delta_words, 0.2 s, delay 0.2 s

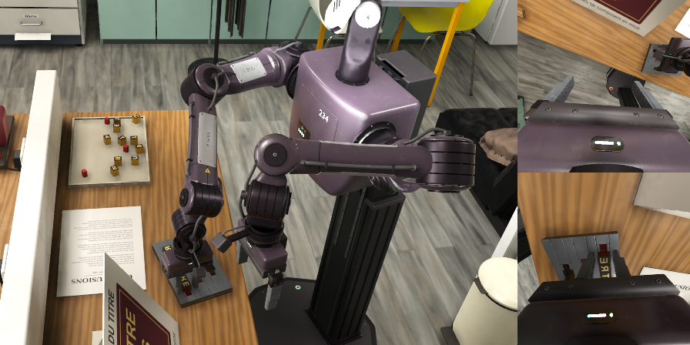R -57 1179 964, 0 100 0, -89 0 -45, 33. L 86 903 763, 0 100 0, -46 0 89, 110. Base. Camera 2029, 6 64 77, 99 -10 0

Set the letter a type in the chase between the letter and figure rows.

R left 2 up 21 away 2 cw 1 L right 0 B500500500
